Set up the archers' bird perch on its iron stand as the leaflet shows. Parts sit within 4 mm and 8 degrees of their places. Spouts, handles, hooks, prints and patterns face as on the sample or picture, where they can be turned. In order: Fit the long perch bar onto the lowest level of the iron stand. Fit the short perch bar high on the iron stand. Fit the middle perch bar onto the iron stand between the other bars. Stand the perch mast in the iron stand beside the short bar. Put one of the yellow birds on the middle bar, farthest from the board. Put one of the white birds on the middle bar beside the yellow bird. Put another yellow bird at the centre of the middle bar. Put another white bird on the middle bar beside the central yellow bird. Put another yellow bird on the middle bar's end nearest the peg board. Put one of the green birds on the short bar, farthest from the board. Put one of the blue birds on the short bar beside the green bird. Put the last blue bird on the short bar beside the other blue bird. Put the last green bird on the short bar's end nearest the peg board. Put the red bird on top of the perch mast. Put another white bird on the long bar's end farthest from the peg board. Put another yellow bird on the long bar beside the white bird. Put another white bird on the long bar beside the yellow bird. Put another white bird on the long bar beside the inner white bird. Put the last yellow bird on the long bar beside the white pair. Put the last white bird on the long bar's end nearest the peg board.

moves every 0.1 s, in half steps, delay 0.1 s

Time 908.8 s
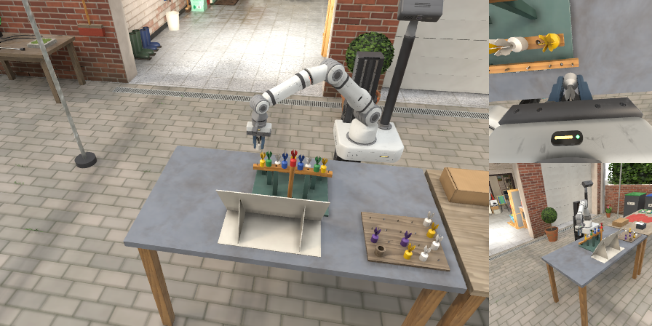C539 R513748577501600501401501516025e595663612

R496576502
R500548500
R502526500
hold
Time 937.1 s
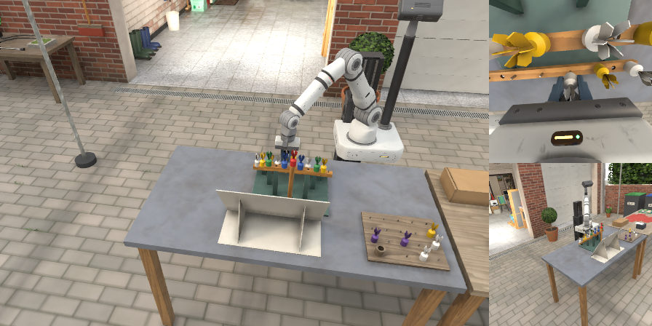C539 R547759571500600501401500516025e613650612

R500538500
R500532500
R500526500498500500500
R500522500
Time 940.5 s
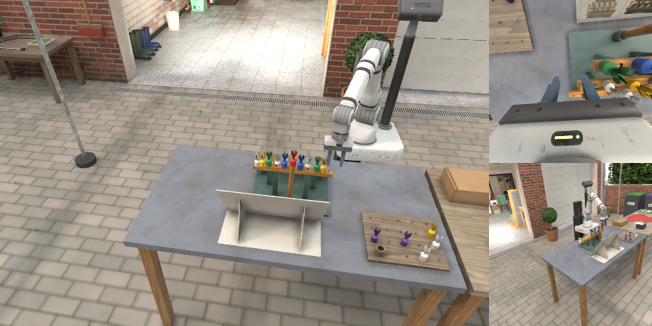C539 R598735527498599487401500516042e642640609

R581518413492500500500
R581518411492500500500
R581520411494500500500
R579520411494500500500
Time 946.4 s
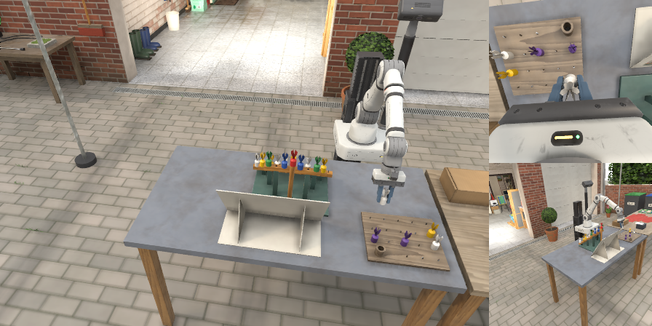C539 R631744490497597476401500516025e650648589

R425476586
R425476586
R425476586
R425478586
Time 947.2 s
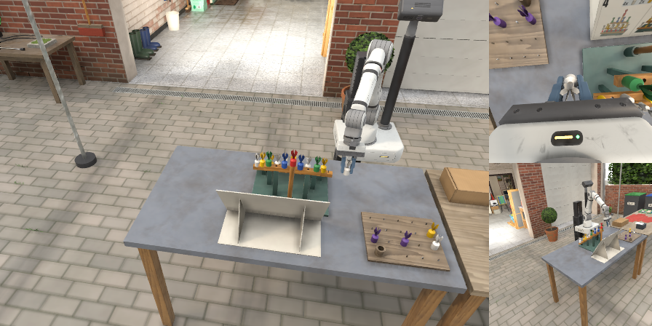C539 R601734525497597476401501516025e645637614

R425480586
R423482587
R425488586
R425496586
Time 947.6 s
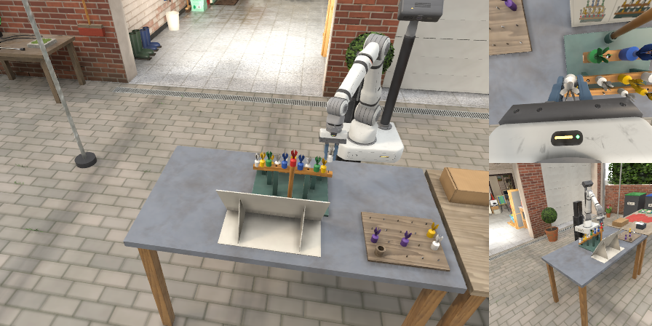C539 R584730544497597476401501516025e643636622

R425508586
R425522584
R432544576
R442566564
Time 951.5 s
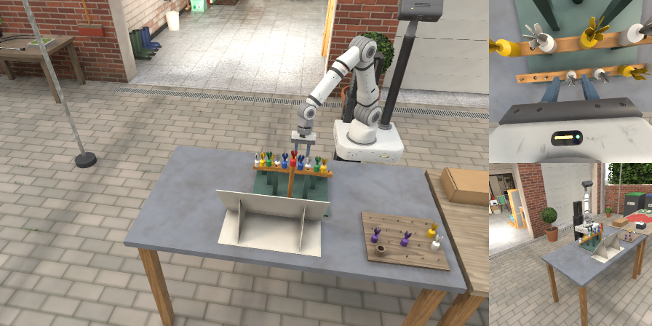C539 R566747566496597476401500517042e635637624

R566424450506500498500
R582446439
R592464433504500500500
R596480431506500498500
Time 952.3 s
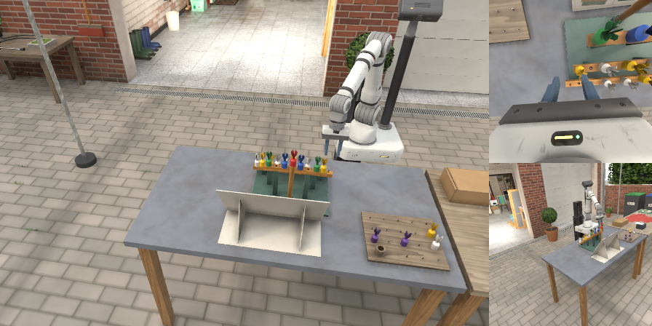C539 R599731542497599483401500517042e648635621

R598510429504500498500
R598510429504498498500
R598510431504498498500
R596510429504500498500
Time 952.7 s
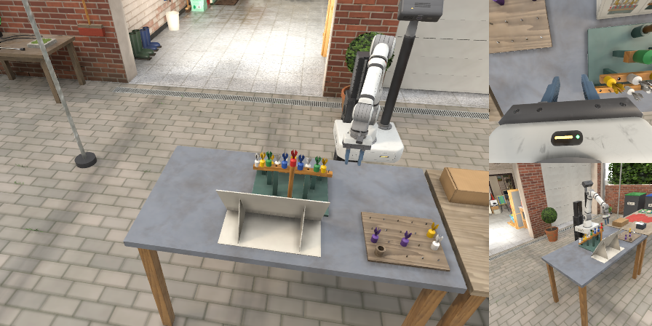C539 R620733526498599487401500516042e651637613

R596510429504500498500
R596510429506500498500
R596510429
R598508429504500498500
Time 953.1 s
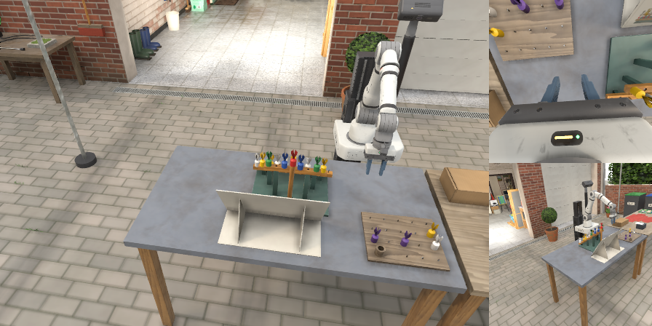C539 R637735513498600491401500517042e655641602

R598508431504498498500
R596510431504498498500
R596510429504500498500
R596512429504500500500
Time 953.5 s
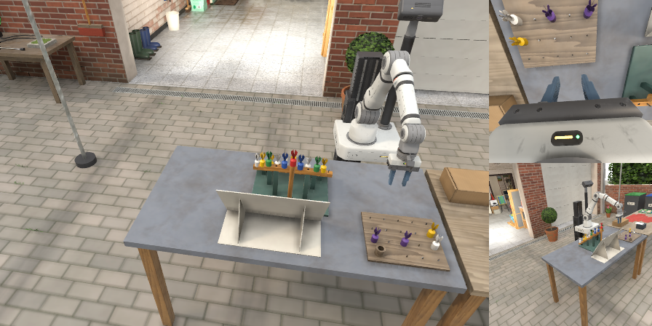C539 R656737499499600494401500516042e661647589

R596514429506500500500
R596522431
R594530433504500498500
R586548439504500498500
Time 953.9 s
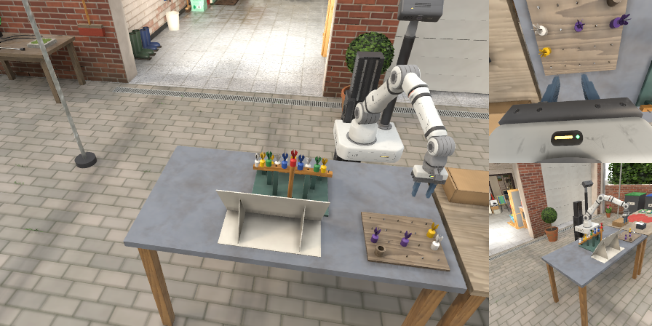C539 R678742483499600498401499516042e669659574

R572566446504500498500
R551578462504498498500
R527574481
R508556494
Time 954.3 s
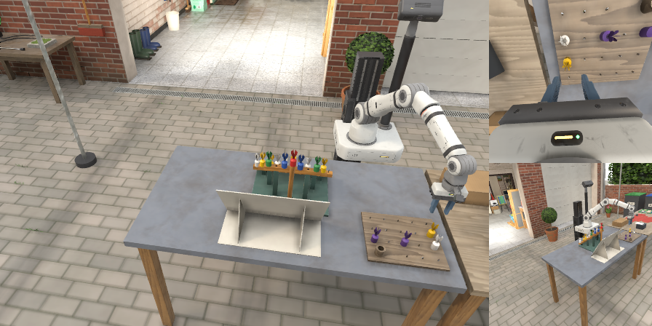C539 R688754475500600501401500515042e674672563

R500534500
R500516500
hold
hold
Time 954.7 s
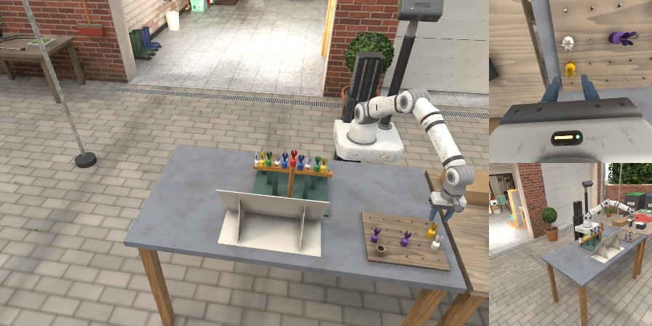C539 R689761474500600501401500515042e675673562

hold
R500528500
R500560500
R500588500
R500588500
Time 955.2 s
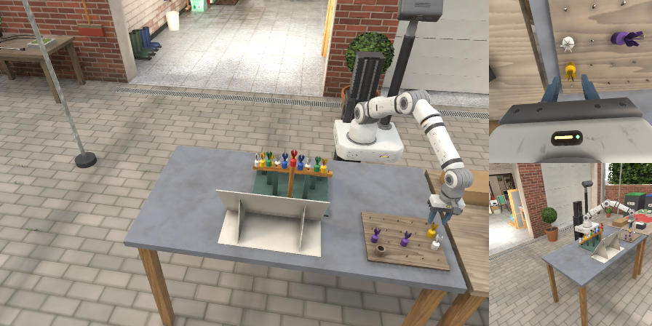C539 R689771474500600501401500515042e675677560

R500572500
R500550502
R500524500
hold
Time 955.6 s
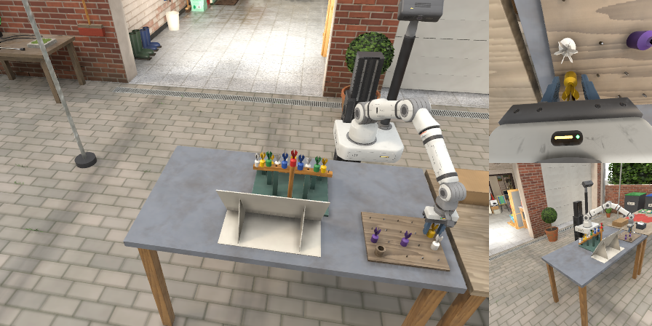C539 R689781475500600501401500515042e676681557

hold
hold
R500500500500502500478
hold
R500500500500500500500
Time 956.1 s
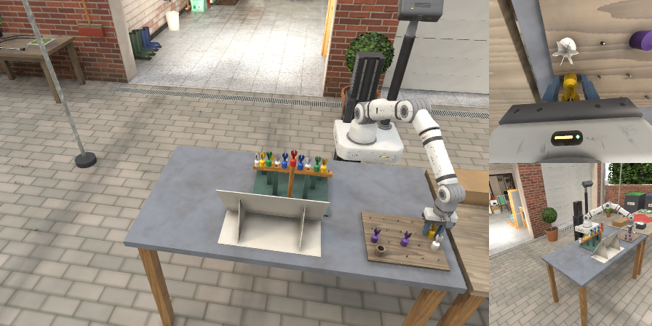C539 R689782474500600501401500516042e676681557

hold
hold
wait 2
R500498502500500500492
R500496502
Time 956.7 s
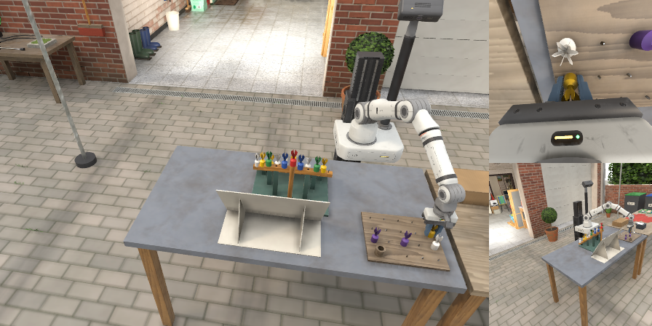C539 R689782474500600501401500516025e676681557

R500492500
R498478502
R494458504
R481440519
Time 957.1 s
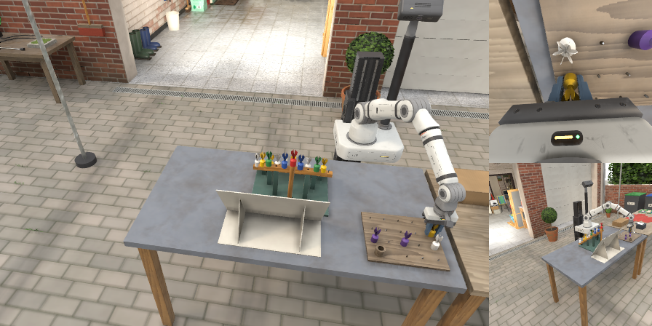C539 R689779475500600501401500516025e675679558

R457430535
R436432554
R422442565
R420456569
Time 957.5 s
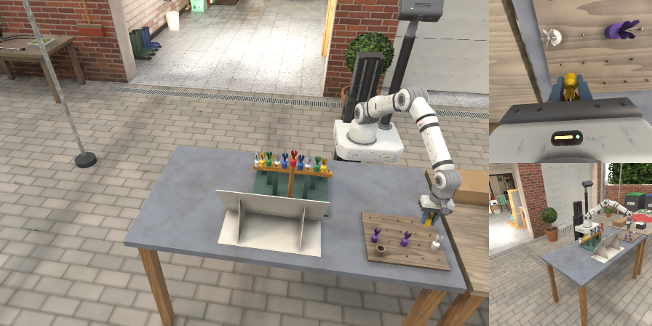C539 R678765484501600500401501516025e669665568

R416462569
R414464571
R414464571
R416464571
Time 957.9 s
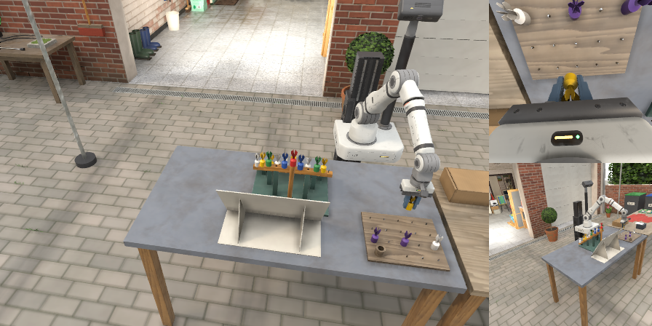C539 R661757498501600500401501516025e661653580

R416464571
R416464571
R416464569
R416464569
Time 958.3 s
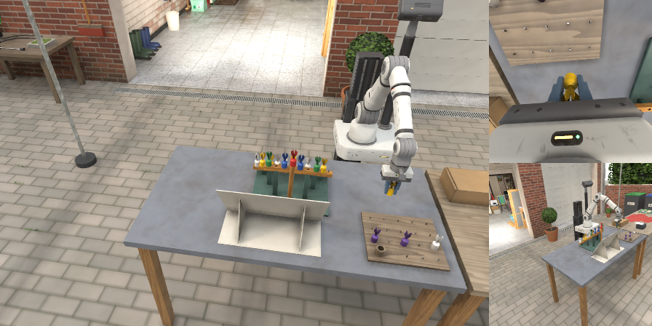C539 R644750512501600500401501516025e655645593

R416464569
R416464571
R416464571500502502500
R416464571
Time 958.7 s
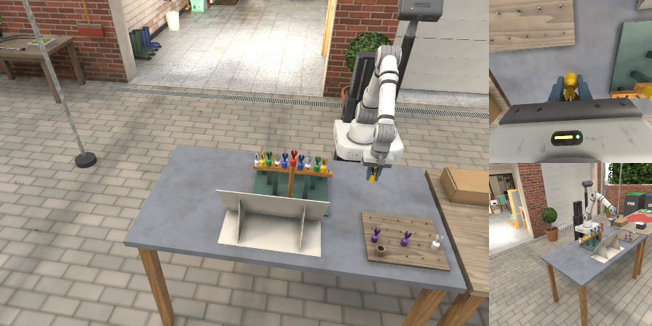C539 R628743526501600500401501516025e651639605

R416464569
R416464569502500500500
R416466569
R414470571
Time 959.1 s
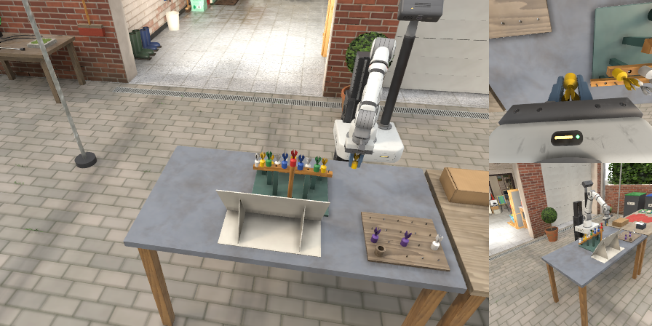C539 R613737539501600500401501516025e648636616

R414476571
R412486571
R412496573
R416520569
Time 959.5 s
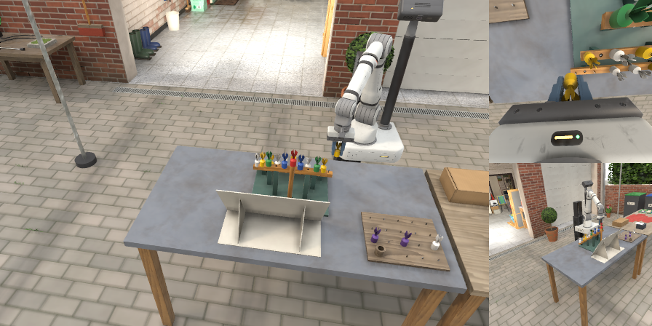C539 R594733555501600500401501516025e646635622

R426546560
R443576544
R467596525
R486598510
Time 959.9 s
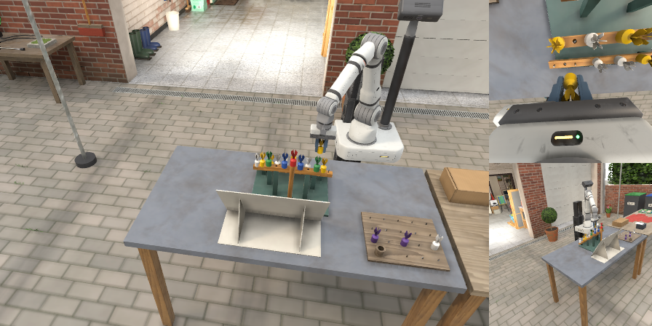C539 R582746565501600501401501516025e639637620

R496582504
R500558502
R500534500
R502516500
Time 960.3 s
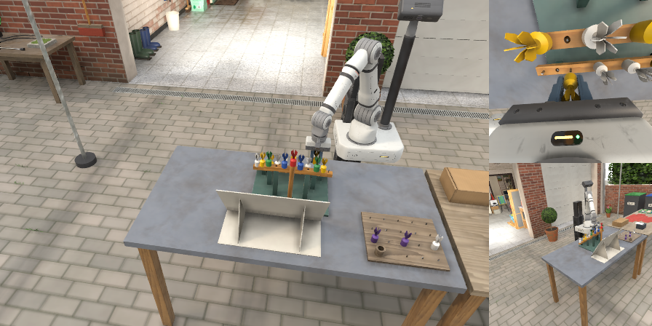C539 R582759565501600501401501516025e633640615

R500504500500502500500
hold
hold
hold
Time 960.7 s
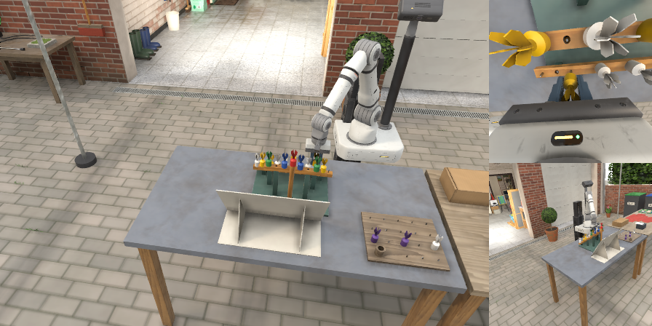C539 R582760565501600501402501517025e633640614

R500514498
R500528496
R500536498
R500532500
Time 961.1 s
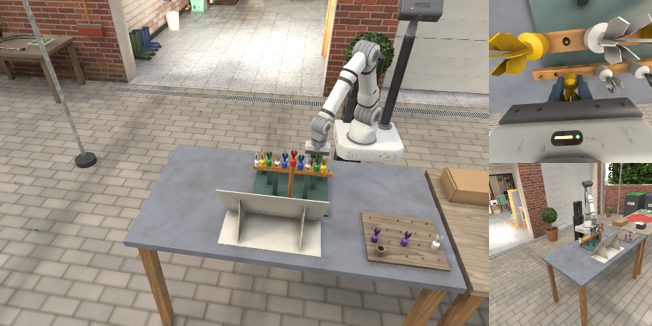C539 R582764565501600501402501517025e631641612

R500526500
R500522500
R500514500
hold
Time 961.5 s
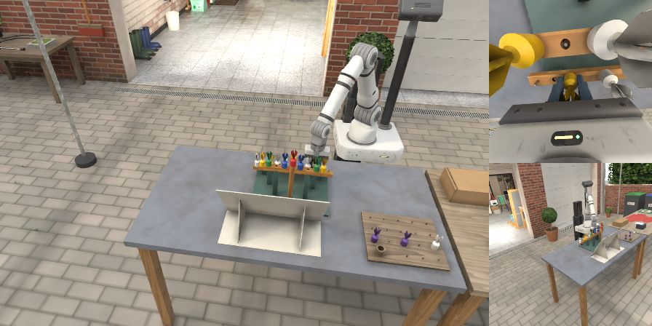C539 R582768565501600501402501517025e629643610

hold
R500502502500500500517
hold
hold
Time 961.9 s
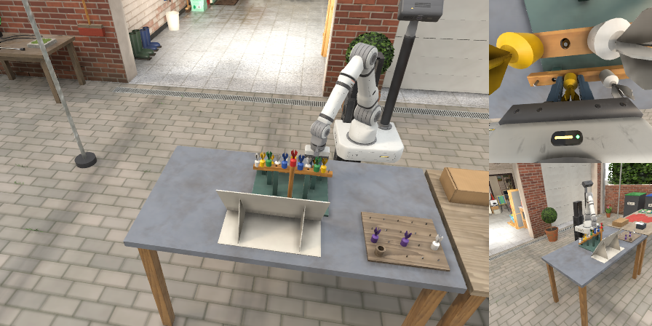C539 R582769565501600501402501517038e629643610

hold
R500496500
R502494500
R502482500
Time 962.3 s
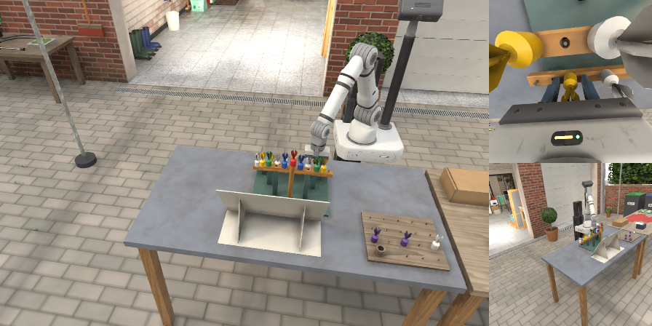C539 R582768565501600501402501517042e629643610

R502464500
R500436500
R500408500
R502390498
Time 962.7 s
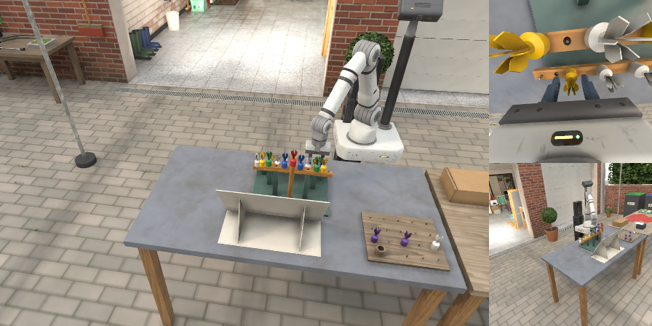C539 R582757565501600501402501517042e634639616

R508386492
R523400477
R547420454498500500500
R566444434
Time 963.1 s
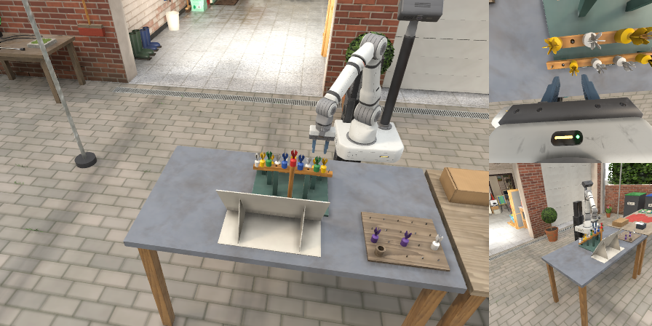C539 R588735559500600500402500517042e643636622

R578466423496500500500
R581486419
R583500419
R583506417498498498500
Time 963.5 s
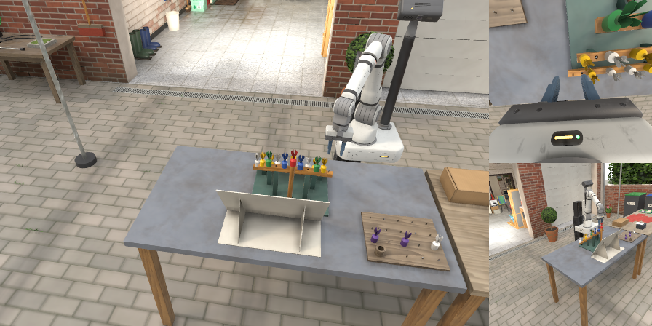C539 R602732545500600499401500517042e647636619

R581512417496498500500
R581514419496500500500
R581514419496500500500
R581514417496500498500
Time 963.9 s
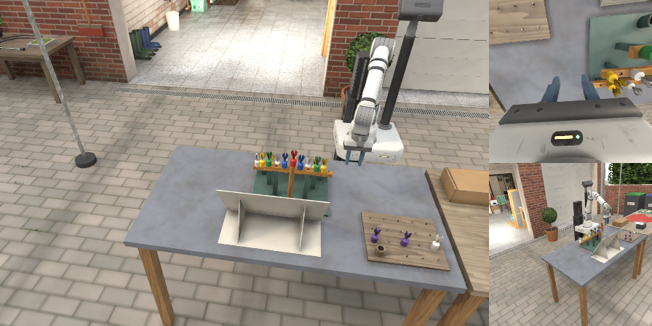C539 R620735526499600497401500517042e649638610

R581514417
R581514419496500500500
R581514419
R581514419496500500500
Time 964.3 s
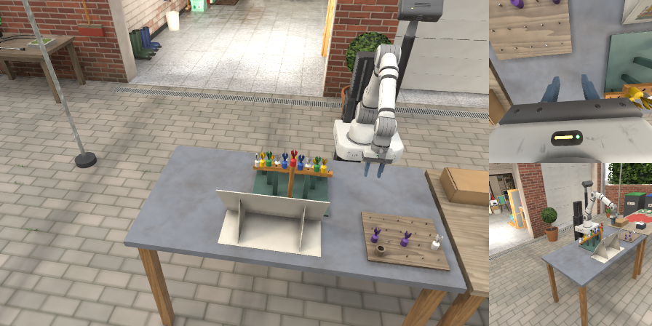C539 R637738510499600495401500517042e653642599

R581514417
R581514417496498498500
R581514419496498500500
R581514419496500500500
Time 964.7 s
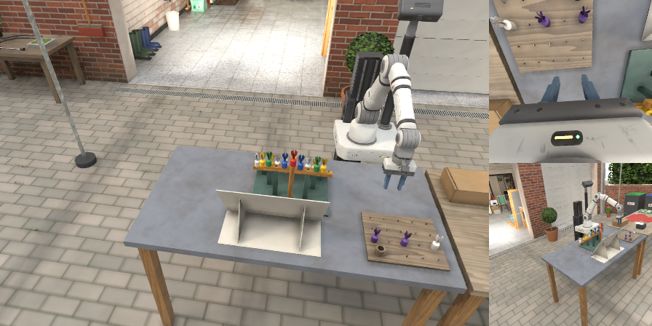C539 R653741493499600493401500516042e658649587

R581514419496500500500
R581514419
R581514419496498500500
R581516419496500500500
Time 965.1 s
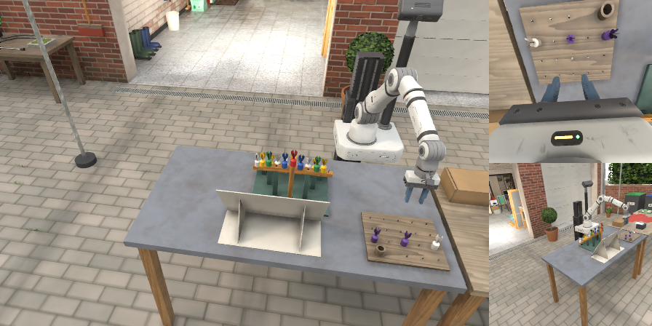C539 R669744477498600491401500516042e664659574

R581520419496500500500
R578532423496500500500
R572548430
R554558446
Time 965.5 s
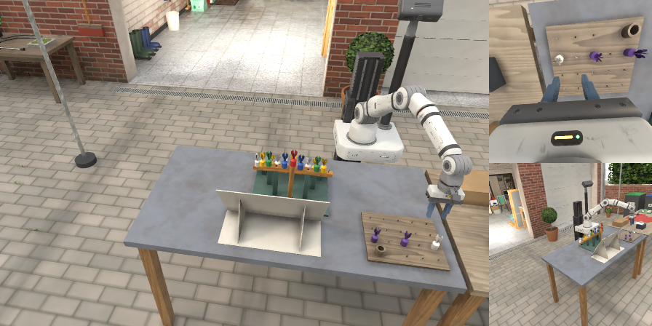C539 R684751462498599490401499516042e672674561

R531562467498500498500
R512550486
R502532498
R500514500498500500500
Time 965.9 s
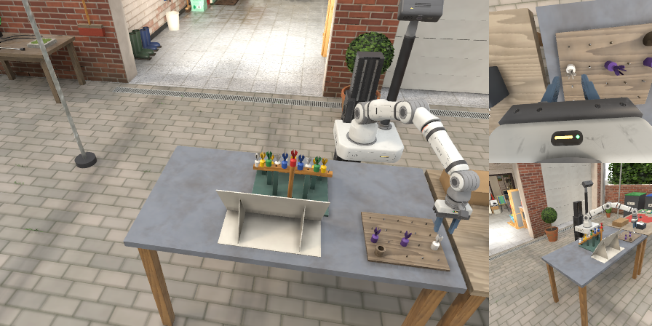C539 R686760459498599489401500516042e674682556

hold
hold
hold
R500528500
R500560500
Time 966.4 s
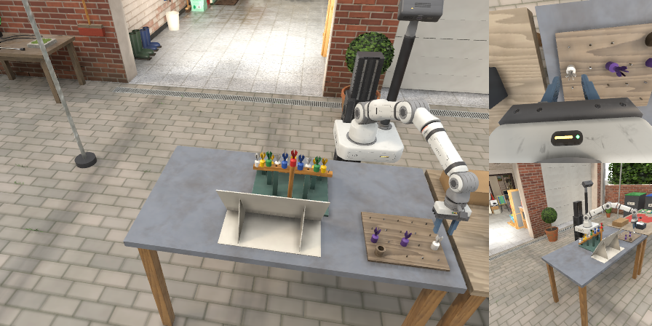C539 R686762459498599488401500516042e674682556

R500586500
R500586500
R500572502
R500552500
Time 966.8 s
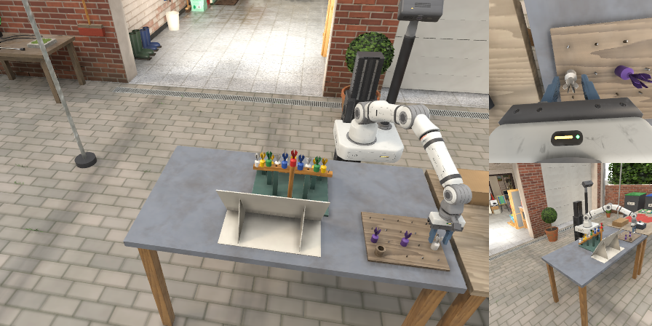C539 R686780459498599489401500516042e675688553

R500526500
hold
hold
hold
hold
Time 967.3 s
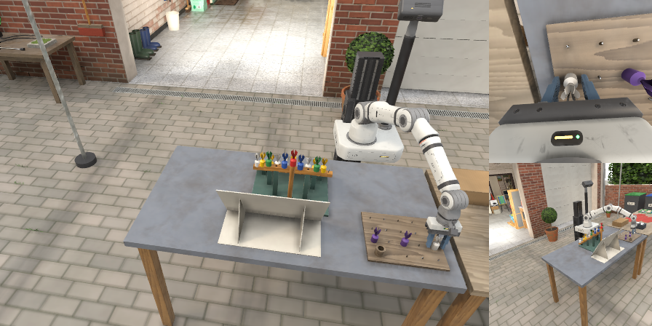C539 R686782459498599489401500516042e675690552

R500498500500500500478
hold
hold
hold
hold
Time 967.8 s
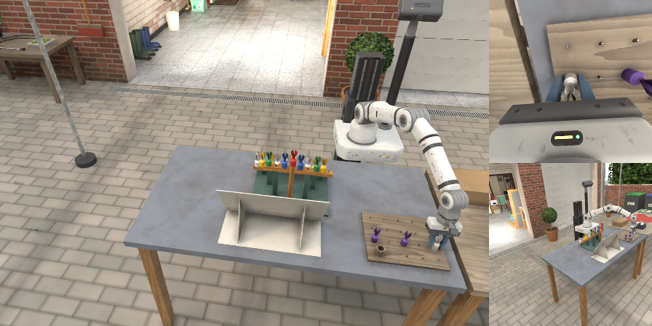C539 R686782459498599489401500516026e675690552

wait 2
R500500502500500500492
hold
R500494500
R500486500
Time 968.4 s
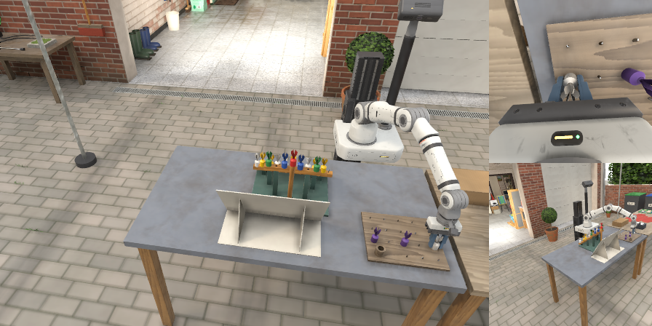C539 R686781459498599489401500516025e675689552

R498468502
R492450510
R475434529
R456430549
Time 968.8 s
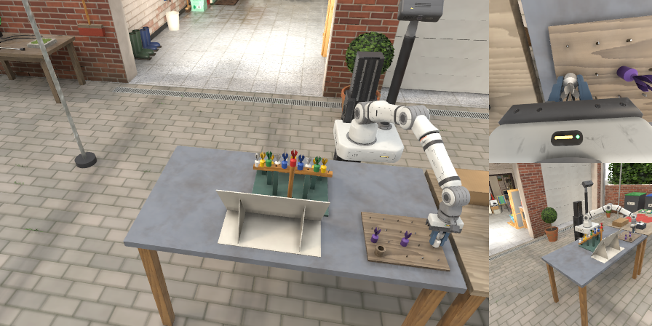C539 R685773461498599489401500516025e674683555

R440440570
R433458580
R429474582
R427480584
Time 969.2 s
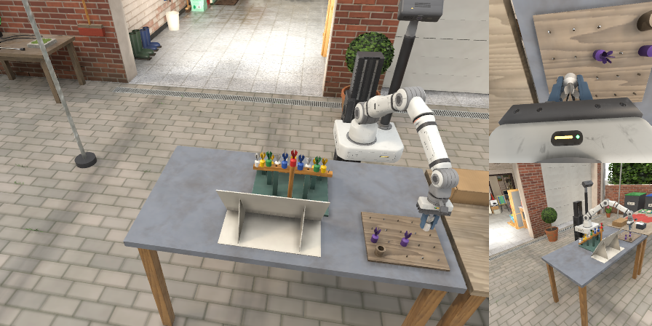C539 R674764474498599488401500516025e667665568

R427484584
R425486586
R425488584
R427488584
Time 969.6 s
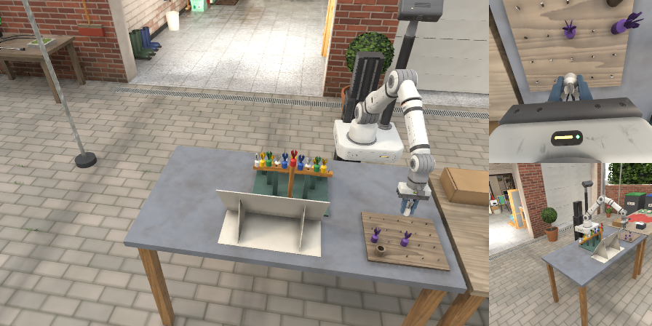C539 R659761491499599488401501516025e660653580

R427488584
R427486586
R425486586
R427486586
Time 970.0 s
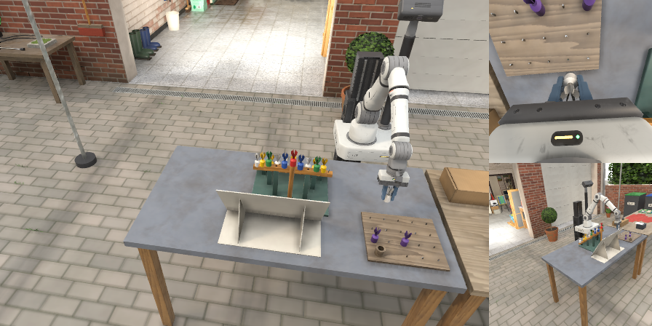C539 R645758508499599488401501516025e654645593

R427488584
R427488584
R425488584
R425488584
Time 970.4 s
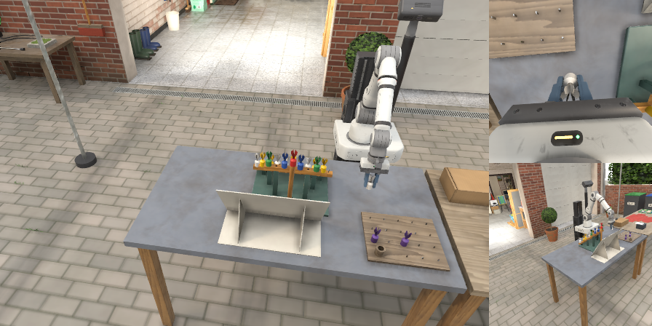C539 R628755527499599488401501516025e650639605

R427488584
R427486584
R427486584
R425488584
